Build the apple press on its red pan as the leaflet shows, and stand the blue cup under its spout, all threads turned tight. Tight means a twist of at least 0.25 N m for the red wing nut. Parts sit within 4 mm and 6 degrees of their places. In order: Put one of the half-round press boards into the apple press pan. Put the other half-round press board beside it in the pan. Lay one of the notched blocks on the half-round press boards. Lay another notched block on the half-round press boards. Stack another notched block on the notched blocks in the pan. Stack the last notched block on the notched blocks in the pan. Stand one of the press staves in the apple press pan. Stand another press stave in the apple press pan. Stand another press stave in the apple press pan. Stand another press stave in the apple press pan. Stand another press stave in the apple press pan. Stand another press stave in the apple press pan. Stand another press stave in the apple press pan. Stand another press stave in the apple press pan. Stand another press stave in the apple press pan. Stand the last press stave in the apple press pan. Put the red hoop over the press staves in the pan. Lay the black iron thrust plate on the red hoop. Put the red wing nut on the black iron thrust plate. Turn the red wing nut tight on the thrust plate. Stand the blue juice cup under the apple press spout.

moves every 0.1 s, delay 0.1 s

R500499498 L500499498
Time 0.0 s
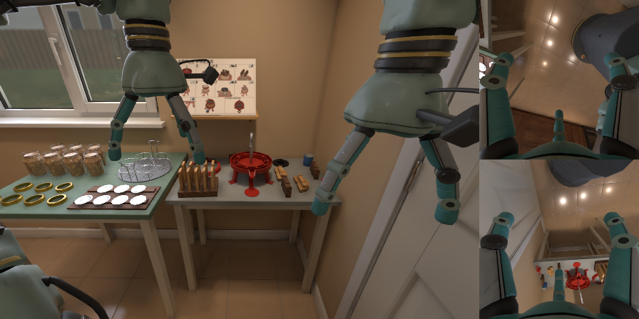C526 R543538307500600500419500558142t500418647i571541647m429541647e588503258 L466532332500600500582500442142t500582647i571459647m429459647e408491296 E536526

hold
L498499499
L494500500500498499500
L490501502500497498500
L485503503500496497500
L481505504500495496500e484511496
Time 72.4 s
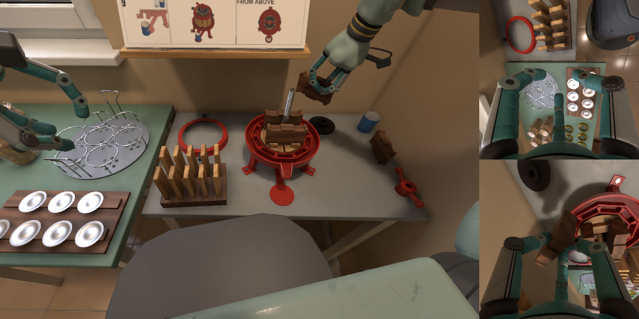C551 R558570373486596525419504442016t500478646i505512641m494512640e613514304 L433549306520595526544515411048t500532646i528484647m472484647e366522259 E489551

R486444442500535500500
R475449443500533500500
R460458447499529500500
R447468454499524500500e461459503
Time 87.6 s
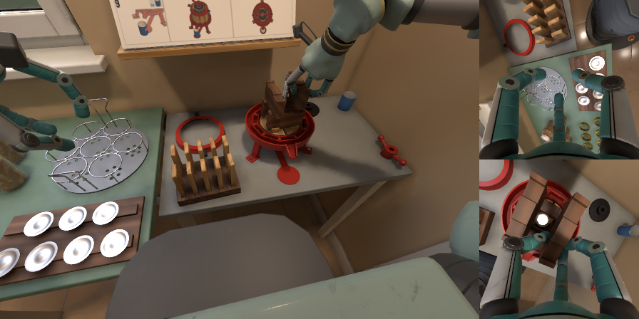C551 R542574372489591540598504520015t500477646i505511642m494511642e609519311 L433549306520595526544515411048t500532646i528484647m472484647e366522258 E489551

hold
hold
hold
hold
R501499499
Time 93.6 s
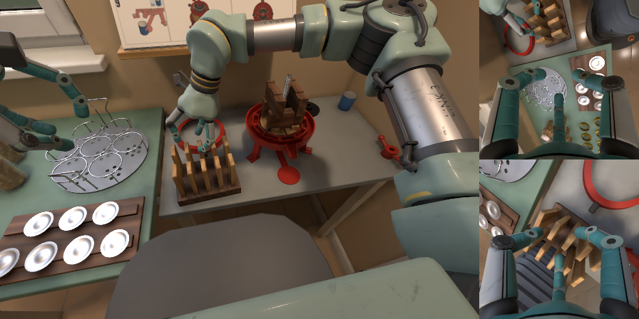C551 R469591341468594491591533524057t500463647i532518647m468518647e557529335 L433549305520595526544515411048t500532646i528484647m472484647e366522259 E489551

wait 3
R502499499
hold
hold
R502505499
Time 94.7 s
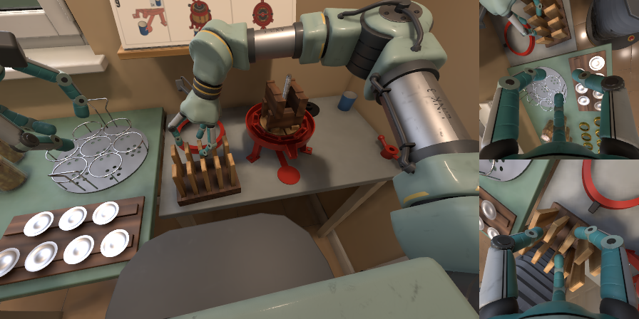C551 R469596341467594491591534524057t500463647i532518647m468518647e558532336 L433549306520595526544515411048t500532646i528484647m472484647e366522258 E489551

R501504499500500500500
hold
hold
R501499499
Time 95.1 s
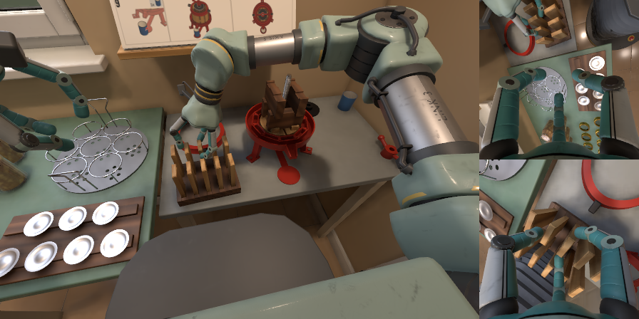C551 R469597341467594491591534524057t500463647i532518647m468518647e558533336 L433549305520595526544515411048t500532646i528484647m472484647e366522259 E489551

hold
Ri496498501m504498501
hold
Ri495497501m504498501
Ri494497500m505497500
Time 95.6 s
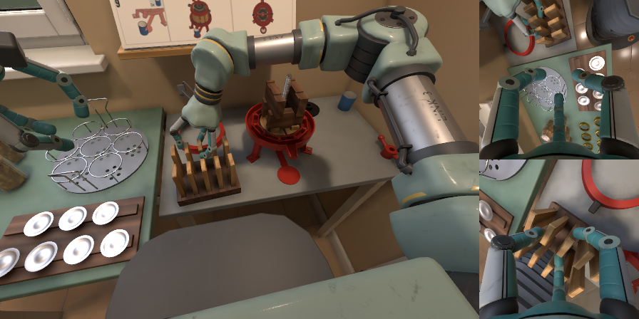C551 R469597341467594491591534524052t500463647i528516648m472516648e558533336 L433549306520595526544515411048t500532646i528484647m472484647e366522258 E489551

Ri494496499m506497499
Ri493496498m506496499
Ri493497498m507497499
Rm506498499
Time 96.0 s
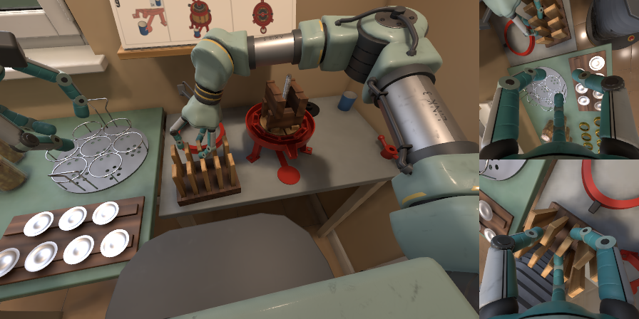C551 R469597341467594491591534524048t500463647i526513648m473514648e558533336 L433549305520595526544515411048t500532646i528484647m472484647e366522258 E489551

Ri493499499
hold
hold
R501489499
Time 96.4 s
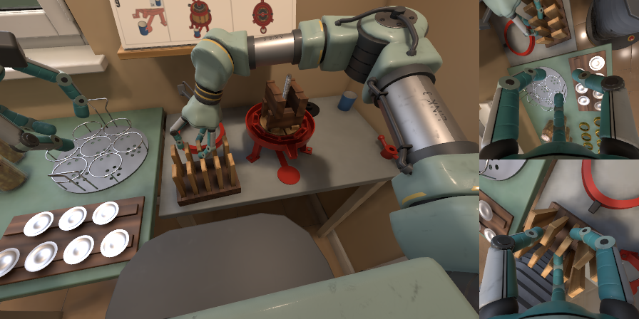C551 R469597341467594491591534524048t500463647i526513648m473514648e558533336 L433549305520595526544515411048t500532646i528484647m472484647e366522258 E489551

R501479499
R500470500
R500467500500499500500
R500460501500497500500
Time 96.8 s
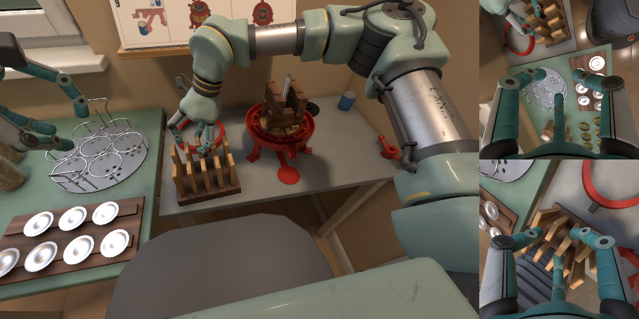C551 R469590341467594491591534524048t500463647i526513648m473514648e558529335 L433549305520595526544515411048t500532646i528484647m472484647e366522258 E489551

R500451503500493500500
R502439504500487500500
R507432505500480500500
R524438505500473500500
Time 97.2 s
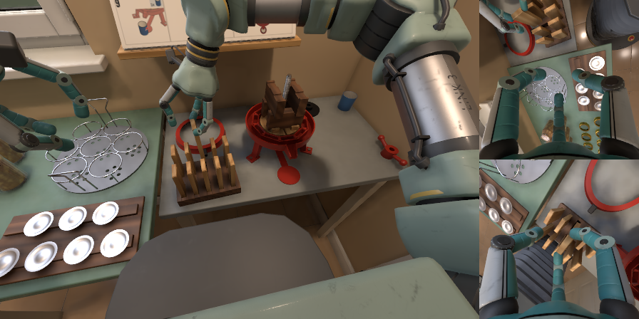C551 R469572343469594487587534535048t500463647i526513648m473514648e556519332 L433549305520595526544515411048t500532646i528484647m472484647e366522258 E489551

R542451506500469501500
R561472509500469501500
R572489512500472500500
R577503514500475500500
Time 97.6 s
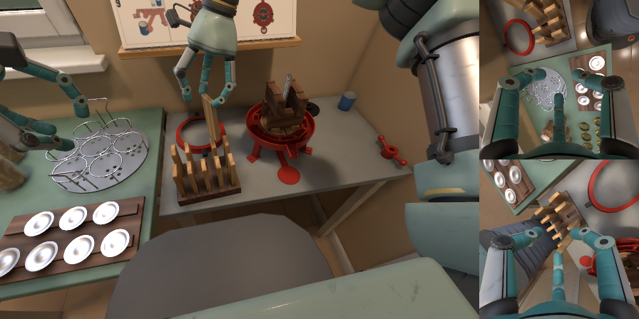C551 R486560345474594478570534562048t500463647i526513648m473514648e565513329 L433549306520595526544515411048t500532646i528484647m472484647e366522259 E489551

R577511515500477500500
R573518517500477500500
R568524519500476499500
R558526518499480499500
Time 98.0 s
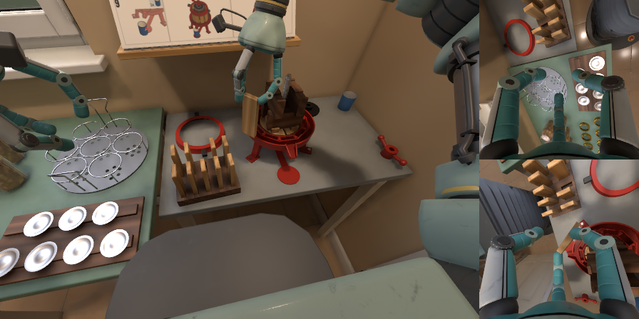C551 R513566352482594471549534580048t500463647i526513648m473514648e579516327 L433549306520595526544515411048t500532646i528484647m472484647e366522259 E489551

R546524516500485499500
R529516510500491500500
hold
hold
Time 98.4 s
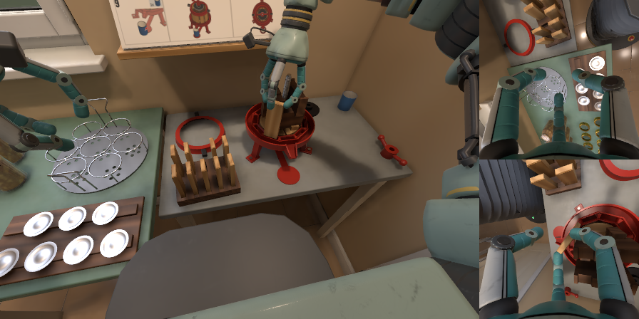C551 R522572355485594469540535585048t500463647i526513648m473514648e584519326 L433549305520595526544515411048t500532646i528484647m472484647e366522258 E489551

hold
hold
hold
hold
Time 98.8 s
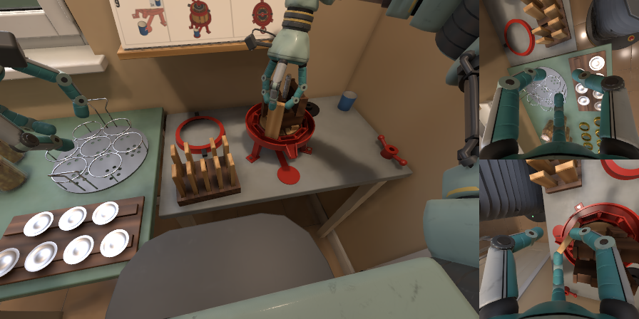C551 R523572356485594469540535585048t500463647i526513648m473514648e584519326 L433549305520595526544515411048t500532646i528484647m472484647e366522258 E489551

hold
hold
hold
R500496500499501500500
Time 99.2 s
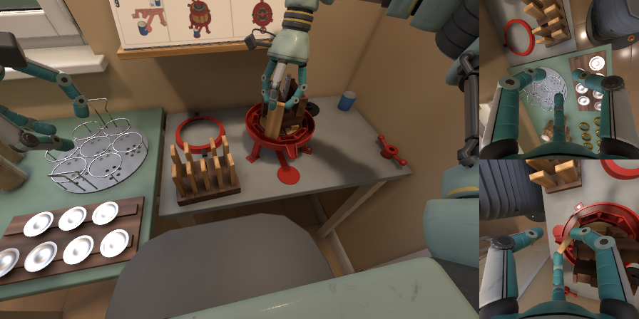C551 R523572356485594469540535585048t500463647i526513648m473514648e584519326 L433549305520595526544515411048t500532646i528484647m472484647e366522258 E489551

R501495501498502500500
R501499501
R501505500
R500509499
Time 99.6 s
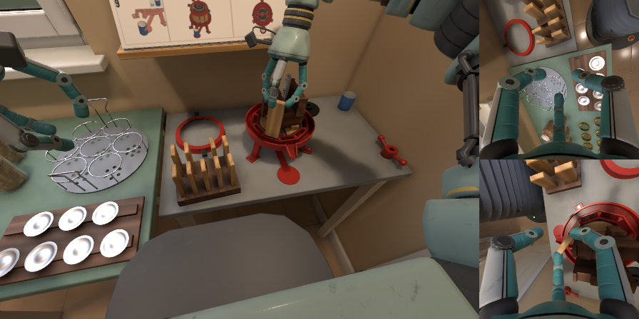C551 R523572356485593467541536584048t500463647i526513648m473514648e583519327 L433549306520595526544515411048t500532646i528484647m472484647e366522258 E489551

R500510499501500500500
R501511499
R501510499
R501507499
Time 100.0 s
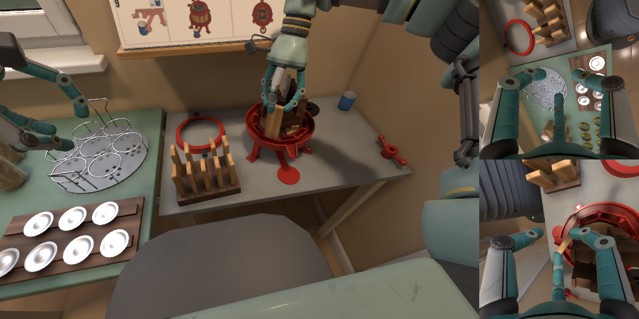C551 R523575356485593468541536584048t500463647i526513648m473514648e584522327 L433549305520595526544515411048t500532646i528484647m472484647e366522258 E489551

hold
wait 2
Ri505503500m495503500
hold
Rm495503500
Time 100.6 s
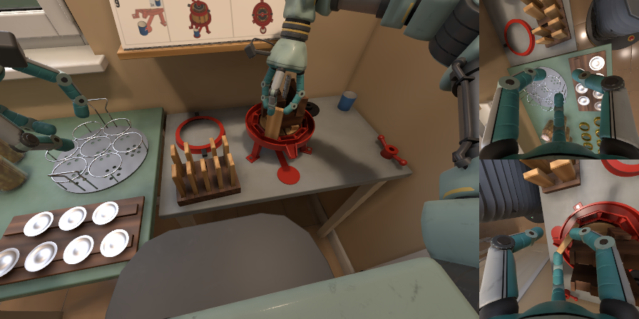C551 R523576356485593468541535584050t500463647i527514648m471514648e584522327 L433549306520595526544515411048t500532646i528484647m472484647e366522259 E489551

Ri504503499m496503499
Ri503503499m499502499
Rm500502499
hold
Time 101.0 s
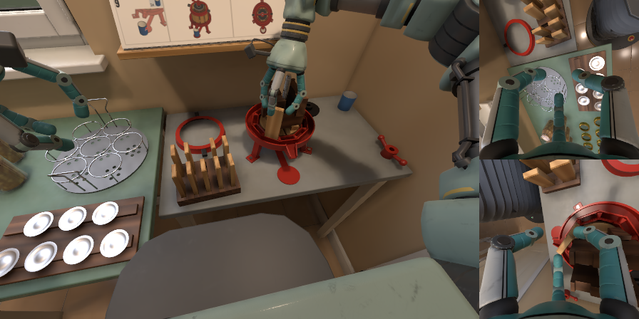C551 R523577356485593468541536584057t500463647i532517647m467517647e584522327 L433549306520595526544515411048t500532646i528484647m472484647e366522258 E489551

hold
Ri500501499
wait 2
R499488493i499500500m501500500
R495479487500503501500
R484474476501511503500
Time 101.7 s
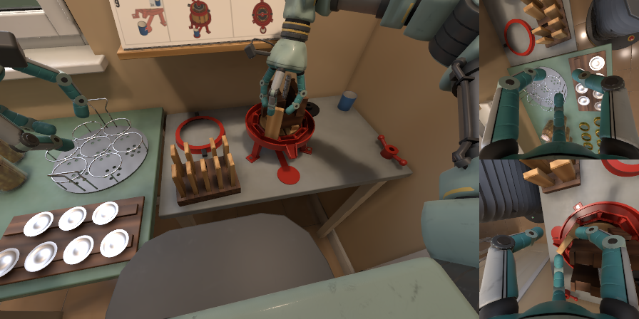C551 R522575355485593468541536584058t500463647i532519646m468518647e584521326 L433549305520595526544515411048t500532646i528484647m472484647e366522258 E489551

R471479468502519504500e511496494
R459490463502525506500e511504497
R452501463502528508500
R445512465501528511500
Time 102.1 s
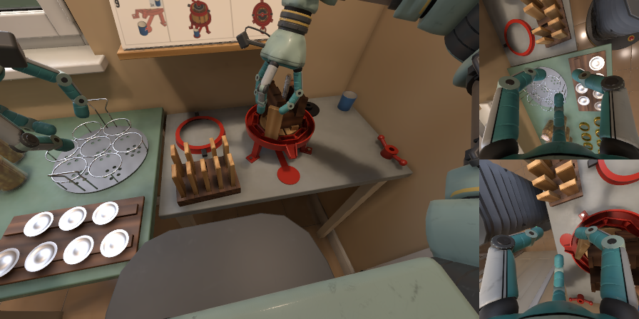C551 R512569346474593474556536575057t500463647i531519647m468518647e588521325 L433549306520595526544515411048t500532646i528484647m472484647e366522259 E489551

R440520467499528513500
R435525468495528515500
R432528468491527516500
R431529466486526515500
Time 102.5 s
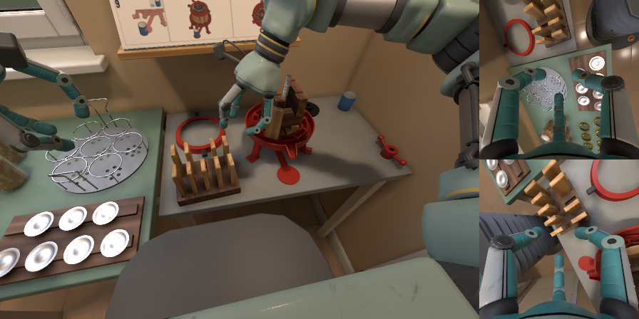C551 R492576336455588484572546553057t500463647i531519647m468518647e585530329 L433549306520595526544515411048t500532646i528484647m472484647e366522259 E489551

R434529466483524513500
R443529468485519509500e466528516
R456528474489513506500
R473520482
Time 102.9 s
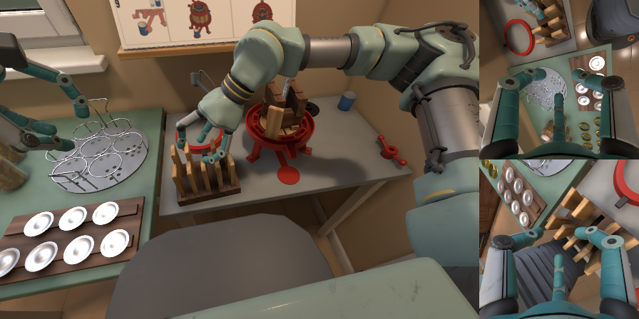C551 R470585325440579484575562525057t500463647i531519647m468518647e575539334 L433549306520595526544515411048t500532646i528484647m472484647e366522258 E489551

hold
hold
hold
hold
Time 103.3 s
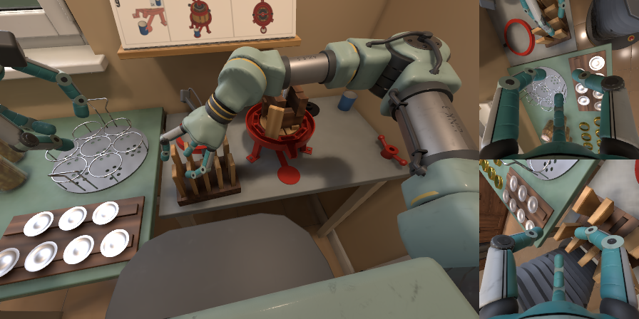C551 R465589322438577483574564520057t500463647i531519647m468518647e572541335 L433549306520595526544515411048t500532646i528484647m472484647e366522259 E489551

hold
R501507500500500501500
R501514500
R502519500
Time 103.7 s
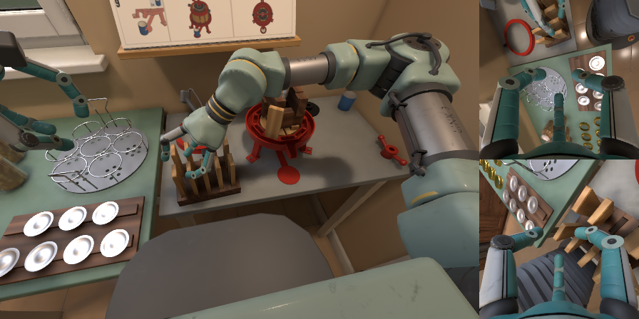C551 R465591322438577483574564520057t500463647i531519647m468518647e572543336 L433549306520595526544515411048t500532646i528484647m472484647e366522259 E489551

R502517500
R502512499
hold
hold
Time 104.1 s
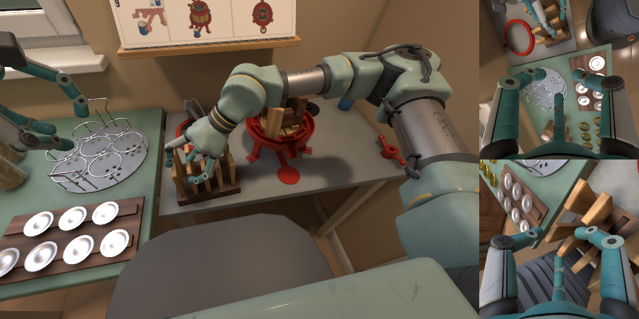C551 R466596322438576483574564520057t500463647i531519647m468518647e572546336 L433549306520595526544515411048t500532646i528484647m472484647e366522258 E489551

hold
Ri496497501m506497500
Rm505497501
Ri496497501
Ri495497500m505497500
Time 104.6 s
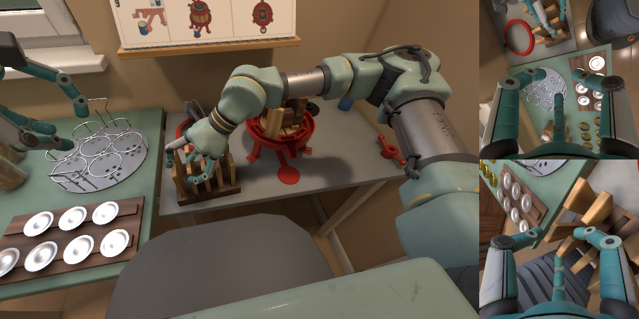C551 R466596322438577483574564520052t500463647i529516647m472516648e572546336 L433549306520595526544515411048t500532646i528484647m472484647e366522259 E489551

Ri494497500m507496499
Ri493497499m508496498
hold
Rm507499498
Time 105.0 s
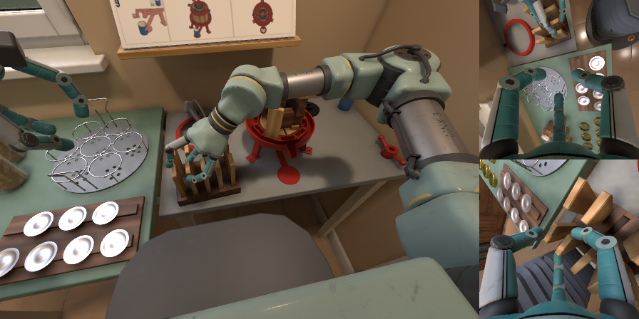C551 R466596322438577483574564520048t500463647i527514648m474513648e572546336 L433549306520595526544515411048t500532646i528484647m472484647e366522259 E489551

hold
hold
R500488499m506500499
R500478499
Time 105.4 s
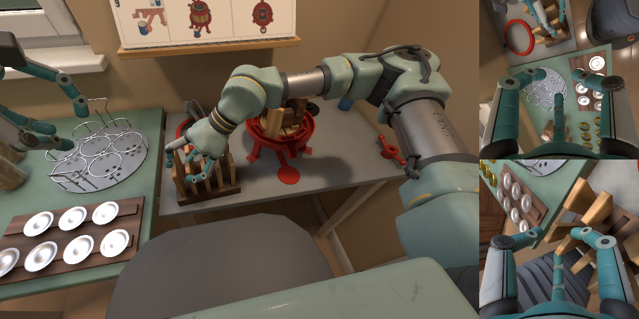C551 R466596322438577483574564520048t500463647i527514648m474513648e572546336 L433549306520595526544515411048t500532646i528484647m472484647e366522259 E489551

R500468499
R502466496499502500500
R507463483497505500500
R515459470495510501500
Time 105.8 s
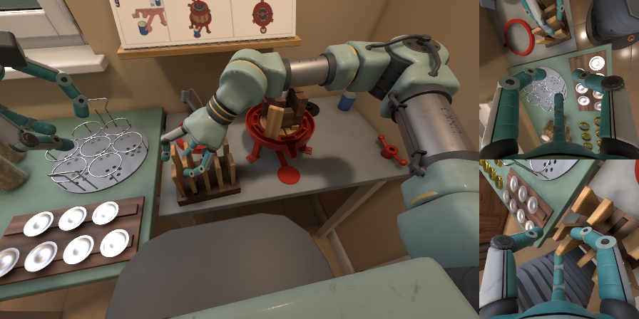C551 R466587322438576484574564519049t500463647i527514648m474514648e573539335 L433549306520595526544515411048t500532646i528484647m472484647e366522259 E489551

R530452466495515501500
R545447472497519500500
R558448491499520499500
R566455509501519499500e565475463
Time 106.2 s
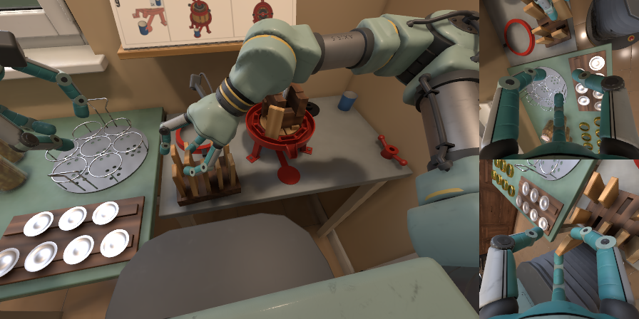C551 R475571312435575491576565503049t500463647i527514648m474514648e585528329 L433549306520594526544515411048t500532646i528484647m472484647e366522259 E489551

R570463527501519499500e568488459
R571470536501519499500e565497457
R570476542501519498500e559504458
R570482544502520498500e552507458
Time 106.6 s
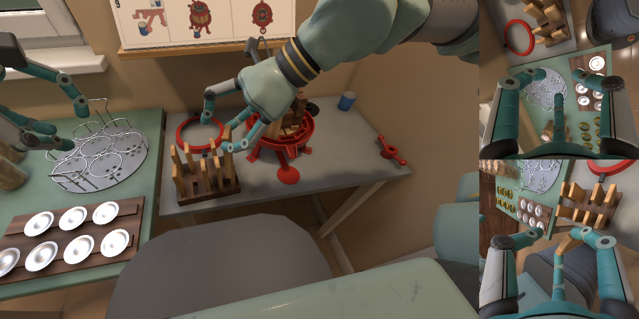C551 R498560321435576507575565486049t500463647i527514648m474514648e607526315 L433549306520595526544515411048t500532646i528484647m472484647e366522259 E489551

R569488547502521497500
R568494548501523497500
R566503551501524496500
R563512552500525495500
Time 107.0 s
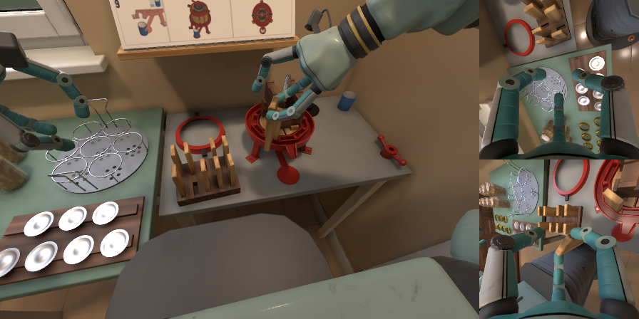C551 R521556338441577523571563469049t500463647i527514648m474514648e621530303 L433549306520595526544515411048t500532646i528484647m472484647e366522259 E489551

R557523553500524494500
R549531552499523496500
R538534546501518500500
R528531536504514504500
